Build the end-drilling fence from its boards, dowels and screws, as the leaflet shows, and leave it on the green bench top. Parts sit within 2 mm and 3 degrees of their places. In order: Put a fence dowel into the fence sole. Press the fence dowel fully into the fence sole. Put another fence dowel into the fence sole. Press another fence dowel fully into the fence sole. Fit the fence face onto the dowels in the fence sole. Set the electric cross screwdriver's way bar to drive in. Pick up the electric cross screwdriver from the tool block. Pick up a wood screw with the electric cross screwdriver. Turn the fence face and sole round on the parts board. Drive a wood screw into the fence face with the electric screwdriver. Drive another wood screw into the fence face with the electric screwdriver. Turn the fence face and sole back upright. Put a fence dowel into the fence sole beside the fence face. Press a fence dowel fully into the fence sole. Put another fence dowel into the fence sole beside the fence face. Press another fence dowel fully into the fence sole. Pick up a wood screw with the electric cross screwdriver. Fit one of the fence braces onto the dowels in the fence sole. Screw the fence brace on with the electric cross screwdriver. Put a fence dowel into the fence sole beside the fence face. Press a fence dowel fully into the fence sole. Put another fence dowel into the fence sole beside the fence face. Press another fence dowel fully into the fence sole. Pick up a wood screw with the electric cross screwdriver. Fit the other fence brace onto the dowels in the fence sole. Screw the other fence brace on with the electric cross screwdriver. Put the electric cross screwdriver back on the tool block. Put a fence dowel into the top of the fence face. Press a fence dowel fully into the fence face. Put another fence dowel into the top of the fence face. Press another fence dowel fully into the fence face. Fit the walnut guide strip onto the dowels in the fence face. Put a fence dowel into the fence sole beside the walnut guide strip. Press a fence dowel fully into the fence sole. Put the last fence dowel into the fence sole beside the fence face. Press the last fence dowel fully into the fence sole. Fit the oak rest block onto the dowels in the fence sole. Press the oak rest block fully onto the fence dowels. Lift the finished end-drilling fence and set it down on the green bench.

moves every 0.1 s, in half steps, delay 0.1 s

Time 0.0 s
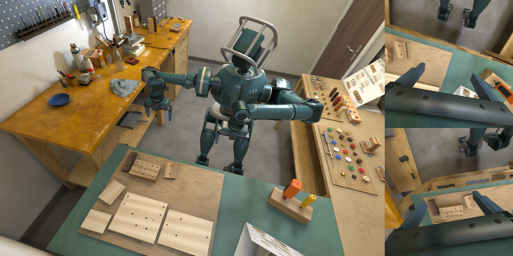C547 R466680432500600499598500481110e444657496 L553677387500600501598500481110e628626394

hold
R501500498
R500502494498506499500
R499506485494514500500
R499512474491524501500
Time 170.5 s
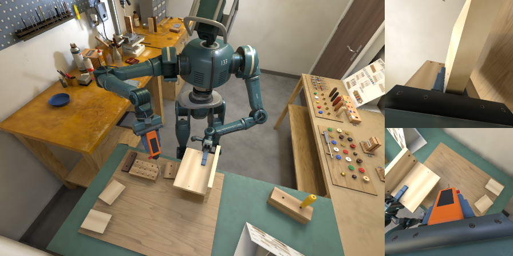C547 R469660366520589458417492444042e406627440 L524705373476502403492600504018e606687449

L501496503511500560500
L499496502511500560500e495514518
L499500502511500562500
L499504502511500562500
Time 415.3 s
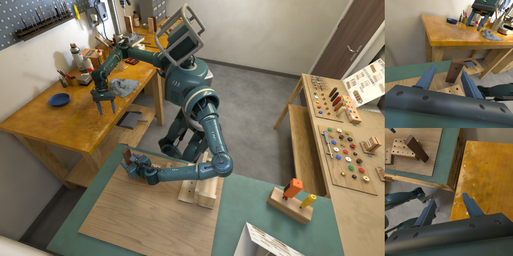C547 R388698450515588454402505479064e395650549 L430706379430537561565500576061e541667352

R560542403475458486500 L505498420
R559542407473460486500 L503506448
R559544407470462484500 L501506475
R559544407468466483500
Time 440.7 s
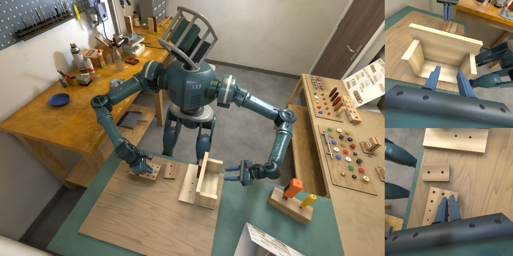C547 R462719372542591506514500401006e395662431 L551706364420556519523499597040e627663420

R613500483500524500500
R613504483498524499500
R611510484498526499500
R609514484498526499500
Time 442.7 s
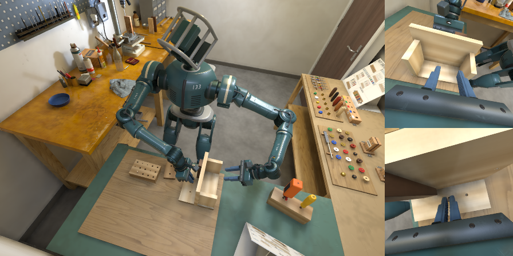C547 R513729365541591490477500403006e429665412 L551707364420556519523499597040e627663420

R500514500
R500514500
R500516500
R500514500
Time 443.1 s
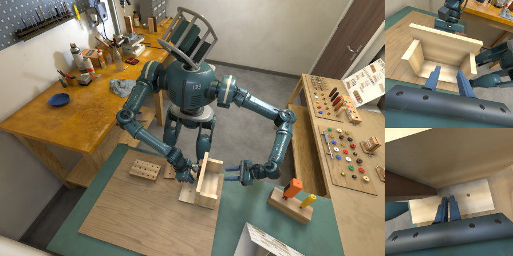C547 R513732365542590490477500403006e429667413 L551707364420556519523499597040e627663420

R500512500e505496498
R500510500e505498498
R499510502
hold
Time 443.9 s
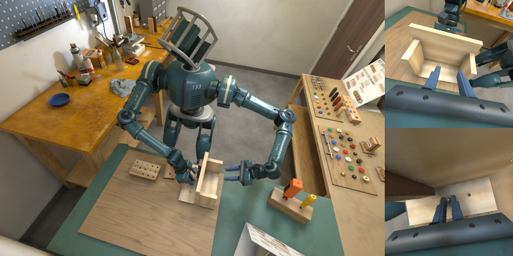C547 R513734365542590490477500403017e430668412 L551707364420556519523499597040e627663420

R503488499
R505480498
R507474494
R506478489
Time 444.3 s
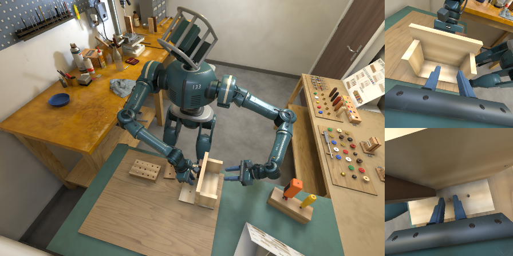C547 R514731365542590490477500403020e430666412 L551706364420556519523499597040e627663420

R501488485
R497502484
R497512486
R498522493
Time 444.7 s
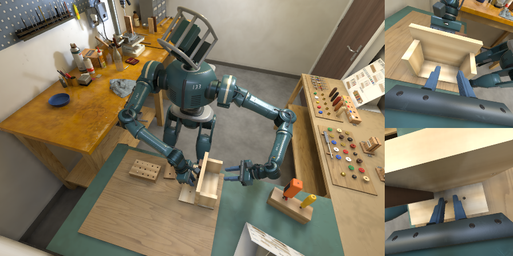C547 R514729362542590490477500403020e432665412 L551706364420556519523499597040e627663420

R501526498
R500530500
R500534500
R500534500
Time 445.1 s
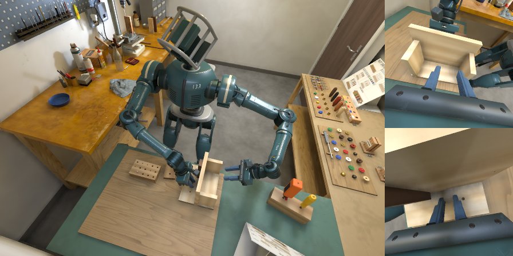C547 R514732361542590490477500403020e433667412 L551706364420556519523499597040e627663420

R500530500499500502500
hold
R500528500
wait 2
R500516500
R500502500
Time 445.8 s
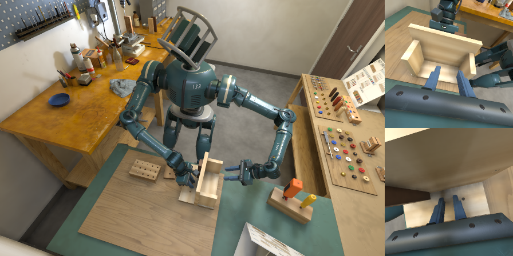C547 R514732361543590490477500403020e433668412 L551706364420556519523499597040e627663420

R496476500
R486450503499498502500
R459440508498492499500
R432448515500486500500
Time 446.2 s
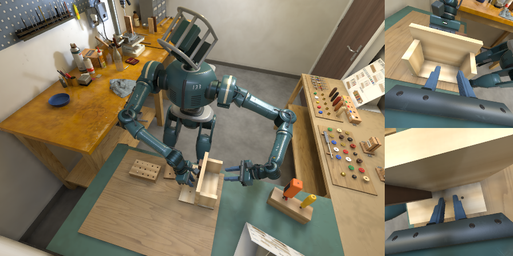C547 R513727361542590490478500403020e431665412 L551706364420556519523499597040e627663420

R407462518500482500500
R396474520500480500500
R389484522502478501500
R388490524502478501500
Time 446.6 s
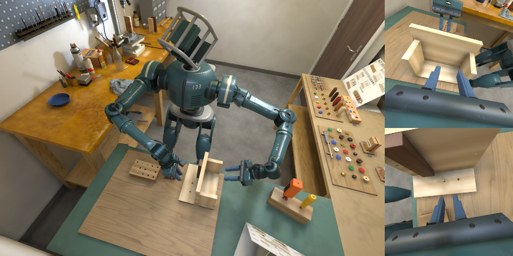C547 R494718365543590495490499401020e414661417 L551706364420556519523499597040e627663420

R386496523502478501500
R388498524502478501500
R388502524502478501500
R388506524502478501500
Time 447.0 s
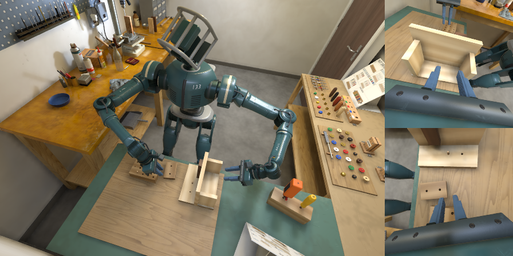C547 R470717371543590502506500400020e399661427 L551706364420556519523499597040e627663420

R389512522502478501500e459498540
R397516519499478502500
R420518514499484502500
R448518512502490501500
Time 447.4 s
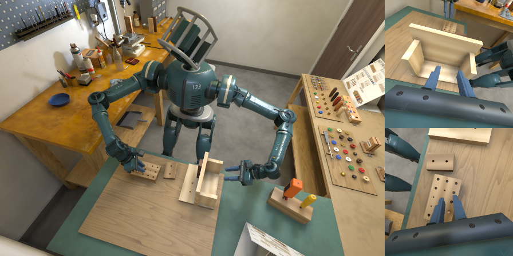C547 R446719375542591509522500402020e389661437 L551706364420556519523499597040e627663420

R474512505502494501500
R493504502
hold
hold
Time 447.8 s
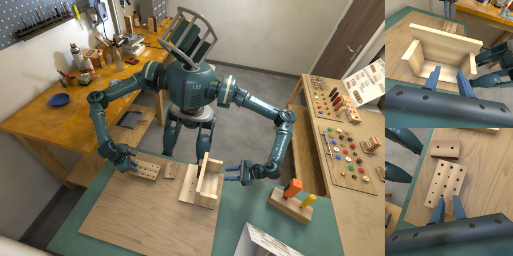C547 R439721377541590512527500404020e388662439 L551706364420556519523499597040e627663420

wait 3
R501506498
R500512496
R498522495
R500526494498502499500
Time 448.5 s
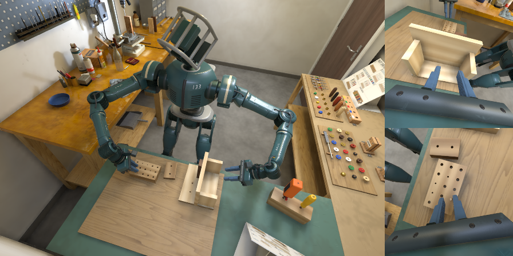C547 R439722377541591512527500404020e388663439 L551706364420556519523499597040e627663420

R501526496
R498524499
R498518499
R500512500
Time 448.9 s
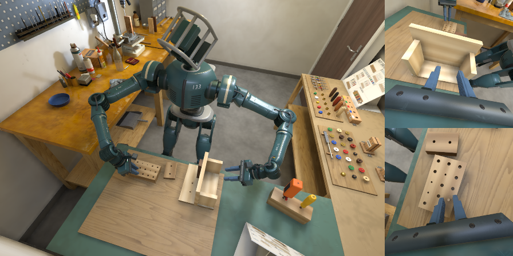C547 R439728376541591511526500403020e389666438 L551706364420556519523499597040e627663420

hold
R500502500
hold
hold
R500500500500500500480
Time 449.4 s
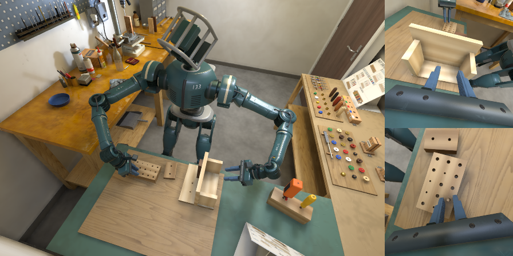C547 R439729376541591511526500404020e389666438 L551706364420556519523499597040e627663420

hold
hold
hold
hold
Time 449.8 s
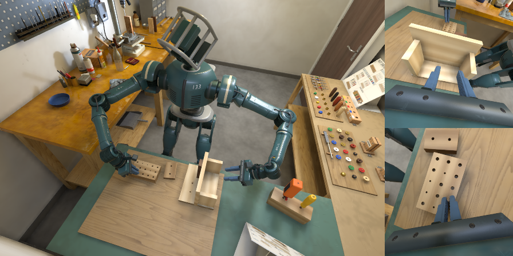C547 R439729376541591511526500404006e389666438 L551706364420556519523499597040e627663420

hold
R500490500
R503478499
R512464496500502500500
R527456491500506500500
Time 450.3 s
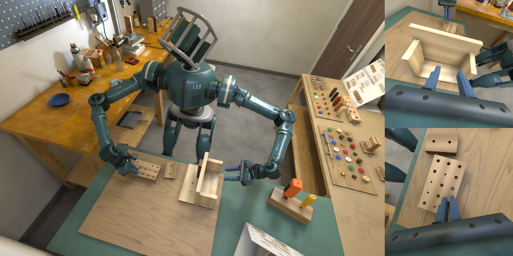C547 R440726376541591511526500403006e389665438 L551706364420556519523499597040e627663420

R555460480500510500500
R581472473500516500500
R596484468500520500500e543492454
R601492465500520500500e547488456
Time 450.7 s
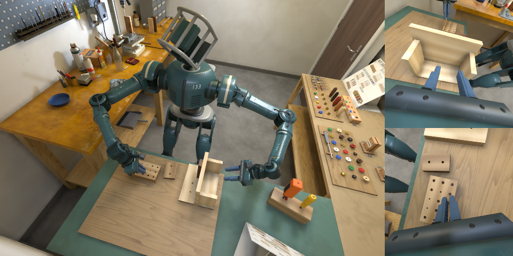C547 R453719371542591507517500401006e392662434 L551707364420556519523499597040e627663420

R601498465500520500500
R603502466500520500500
R601502465498522499500
R601508465498522499500
